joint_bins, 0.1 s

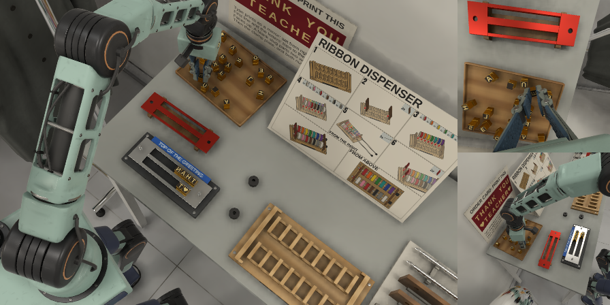R joints -36 51 -12 80 12 50 -18, 547 285 41, 0 1 -100, -63 78 0, 14. Torso joints 363. Camera 171 -299 1129, 25 30 -92, 81 -59 3

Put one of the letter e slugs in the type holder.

127 124 127 130 128 130 130 15 128
